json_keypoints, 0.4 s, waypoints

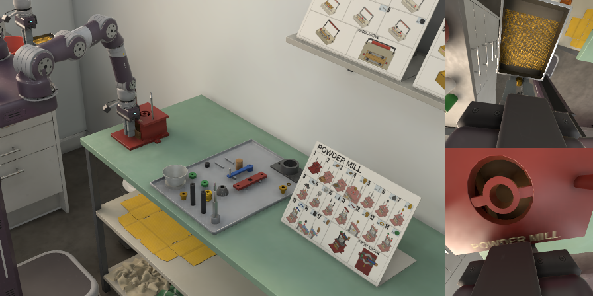R 463 -79 875, -1 -1 -100, 1 -100 1, 14. L 300 418 1143, 0 -1 -100, 0 -100 1, 15. Base. Camera -760 -2186 2276, 54 66 -52, 78 -63 0
{"right": {"points": [463.6, -78.2, 994.6, 462.8, -62.2, 874.5, 463.1, -96.6, 874.8]}, "left": {"points": [300.7, 419.1, 1263.3, 300.2, 401.0, 1143.4, 300.2, 435.6, 1143.2]}, "base": [0.0, 0.0, 0.000]}

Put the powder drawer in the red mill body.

{"right": {"points": [473.1, -78.0, 994.7, 472.4, -69.1, 874.6, 472.6, -89.6, 874.8]}, "left": {"points": [300.5, 418.7, 1263.6, 300.2, 408.0, 1143.7, 300.2, 428.1, 1143.6]}, "base": [0.0, -0.1, 0.000]}
